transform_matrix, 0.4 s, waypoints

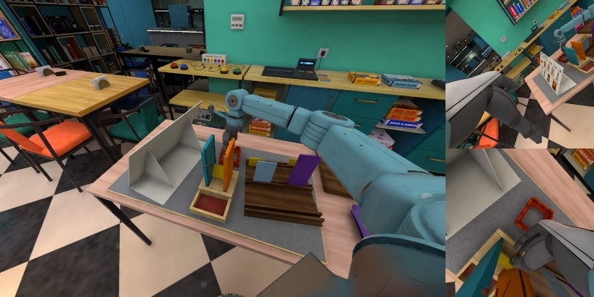R 539 -247 887, -51 56 -65, 46 -46 -76, 18, tips 15 31 124, 21 63 126, 4 64 125. L 540 413 1304, 4 -10 -99, -70 70 -10, 96, tips 15 12 123, 21 -106 124, 4 -106 125. Base. Head -28 42. Camera 164 -39 1314, 66 -35 -67, -47 -88 0
right matrix: 0.724 0.463 -0.511 0.539 0.689 -0.458 0.561 -0.247 0.026 -0.758 -0.651 0.887; gripper: 0.018; thumb: 0.015 0.031 0.124; index: 0.021 0.063 0.126; middle: 0.004 0.064 0.125
left matrix: -0.711 -0.702 0.042 0.540 -0.702 0.705 -0.102 0.413 0.042 -0.102 -0.994 1.304; gripper: 0.096; thumb: 0.015 0.012 0.123; index: 0.021 -0.106 0.124; middle: 0.004 -0.106 0.125
base: 0.000 0.000 0.000
head: -0.489 0.734

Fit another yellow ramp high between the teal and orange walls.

right matrix: 0.689 0.592 -0.419 0.537 0.724 -0.545 0.422 -0.309 0.021 -0.594 -0.804 0.914; thumb: 0.015 0.030 0.124
left matrix: -0.711 -0.702 0.042 0.539 -0.702 0.705 -0.102 0.413 0.042 -0.102 -0.994 1.304
